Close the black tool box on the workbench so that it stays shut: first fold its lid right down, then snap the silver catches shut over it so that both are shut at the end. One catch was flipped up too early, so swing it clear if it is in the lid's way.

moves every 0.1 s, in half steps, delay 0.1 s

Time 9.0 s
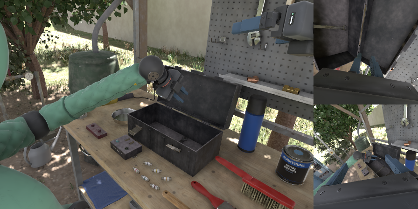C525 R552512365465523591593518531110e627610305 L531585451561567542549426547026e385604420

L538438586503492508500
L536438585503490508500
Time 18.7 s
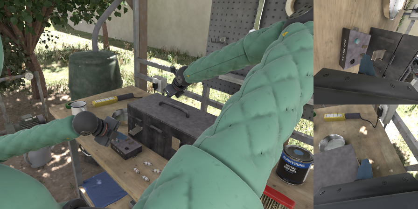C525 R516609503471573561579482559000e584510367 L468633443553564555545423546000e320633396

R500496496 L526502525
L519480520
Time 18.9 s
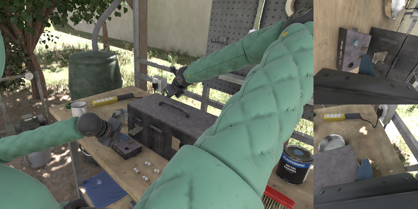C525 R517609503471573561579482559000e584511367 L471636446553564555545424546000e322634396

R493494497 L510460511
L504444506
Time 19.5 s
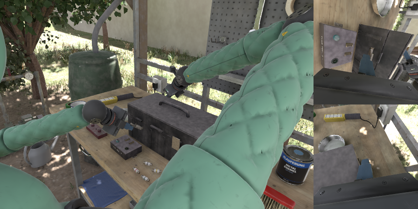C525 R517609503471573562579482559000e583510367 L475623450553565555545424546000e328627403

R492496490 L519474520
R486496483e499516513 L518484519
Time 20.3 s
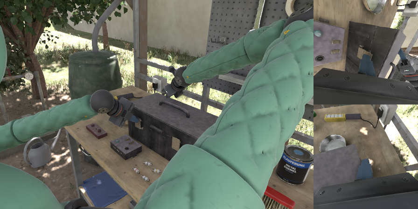C525 R515608501471573562579481558000e584509366 L480618455552566553546425548000e334623407

R497500501 L495494497
R509500509 L488494488
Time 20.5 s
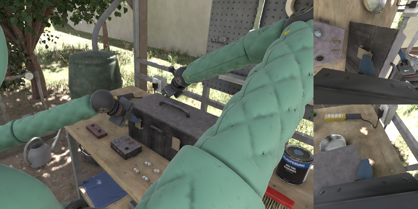C525 R515609501471573562579481559000e584510366 L480618455552566554546425548000e334623407

R513504515 L482494483
R512504512 L484498486
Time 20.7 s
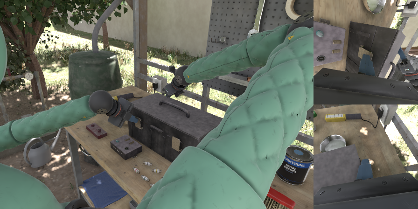C525 R516608502471573562579482559000e586513366 L479618454553565554546424547000e333623406

hold
R500498500 L497498497
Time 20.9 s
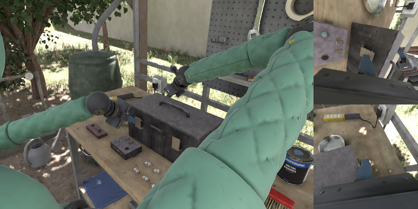C525 R518609503471573561579482559000e587515366 L477618453553565555545424546000e331624405

hold
hold
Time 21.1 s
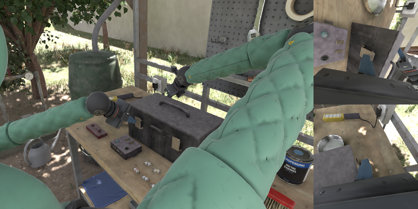C525 R518609504471573561579483559000e587515367 L477618453553564555545424546000e331624405

hold
R495494496
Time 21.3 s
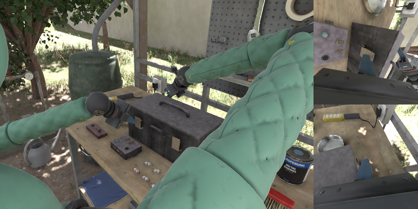C525 R518609504471573561579482559000e587515366 L477618453553564555545423546000e331624405

hold
R495496497 L497496497
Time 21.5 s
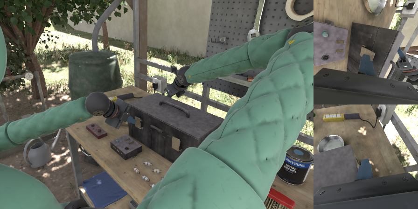C525 R518609504471573561579482559000e587515366 L477618453553564555545423546000e331624405

L497496497
hold
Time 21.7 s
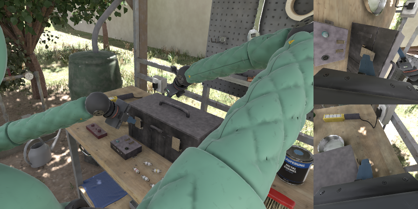C525 R517609504471573561579482559000e587515366 L477618452553564555545423546000e331624405

hold
R495470491 L485490480
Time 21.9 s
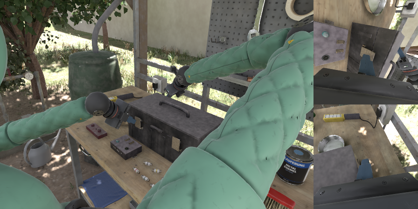C525 R517609504471573561579482559000e587515367 L477618452553564555545423546000e330624405

R490440482500500500540 L473480459500500500540
R488412464500500500540 L474466433500500500540
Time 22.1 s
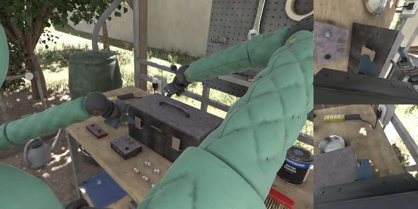C525 R517606503471573561579482559000e587514366 L475617450553564555545424546000e330624405

R488400446500500500540e519480463 L485454414500500500540
R493398433500500500540 L503448402500500500535
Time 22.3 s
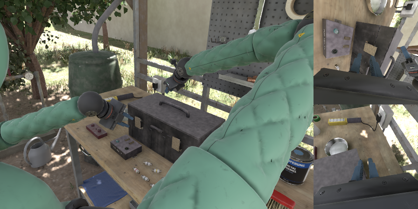C525 R516597499471573561579483559027e588510362 L473613443553564555545423546036e327623404

R499408429500500500522 L516450404
R499424440 L520452408
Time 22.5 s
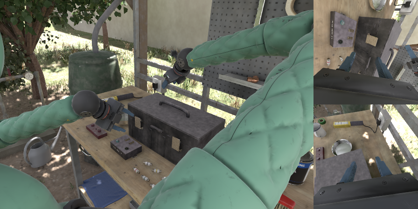C525 R516586492471573562579482559060e592507354 L474608432553564555545423546060e328621405

R497440454 L518450409
R494466475 L514456423
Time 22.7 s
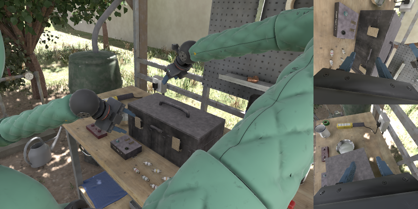C525 R516579486471573562579482558060e594503348 L476603423553564555545423546060e332619408

L508468444
R496498498 L503482470
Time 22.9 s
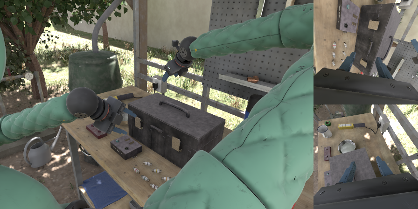C525 R516576484471573562579482559060e595502345 L477599415553564555545423546060e337617410

hold
hold
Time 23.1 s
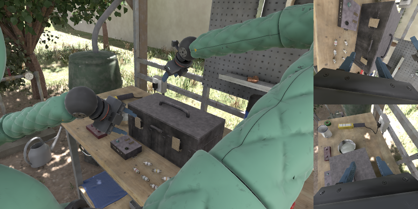C525 R516576484471573561579483559060e595502345 L478598413553564555545424546060e339616411

L498496495
hold
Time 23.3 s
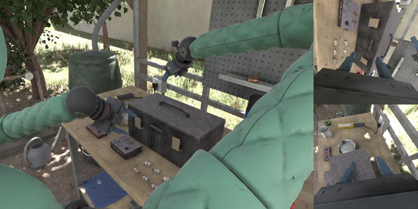C525 R516576484471573561579483559060e595502345 L478598413553564555545424546060e339616412

R497496497
L498498499
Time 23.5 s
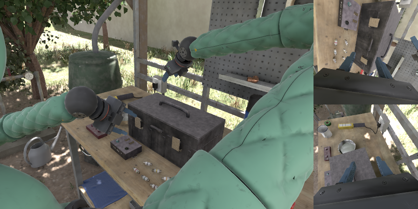C525 R516576484471573562579483559060e595502345 L478598413553564555545424546060e340616412

R498498499
hold
hold
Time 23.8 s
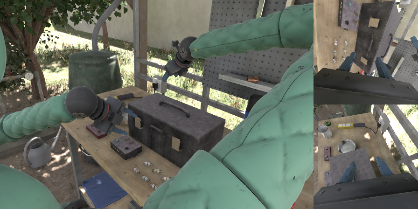C525 R516576484471573561579483559060e595502345 L478598413553564555545424546060e339616412

hold
hold
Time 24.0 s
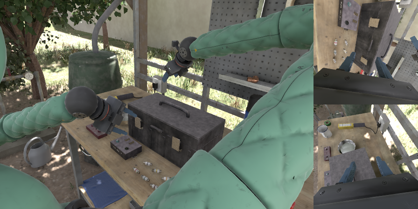C525 R516577484471573561579483559060e595502345 L478598413553564555545424546060e339616412

hold
hold
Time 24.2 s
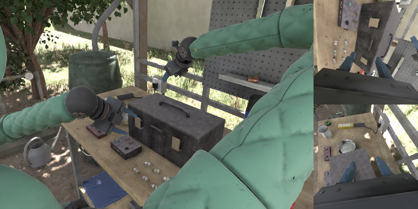C525 R516576484471573561579483559060e595502345 L478598413553564555545424546060e339616412

hold
hold
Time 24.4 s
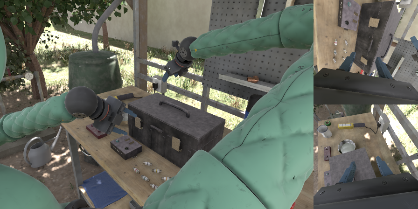C525 R516576484471573561579483559060e595502345 L478598413553564555545424546060e339616412

hold
hold
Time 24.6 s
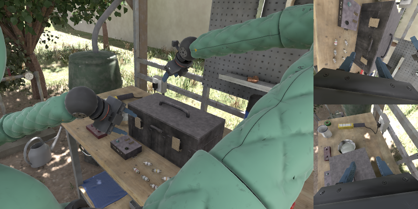C525 R516577484471573561579483559060e595502345 L478598413553564555545424546060e339616412

done
